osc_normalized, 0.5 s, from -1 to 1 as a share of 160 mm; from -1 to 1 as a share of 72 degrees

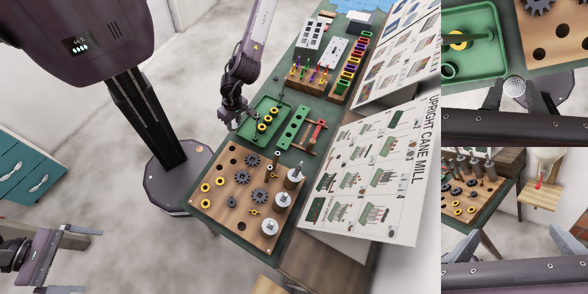R 462 -284 214, 47 67 -57, 82 -57 0, 110. L 248 278 80, 1 0 -100, 14 -99 0, 34. Base. Camera 680 18 766, -47 20 -86, 53 84 -9

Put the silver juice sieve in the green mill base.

[-0.001, 0.002, 0.001, 0.000, 0.000, 0.000, -1.00, -0.329, 0.580, 0.004, 0.000, 0.000, 0.000, 0.55, 0.000, 0.000, 0.000]
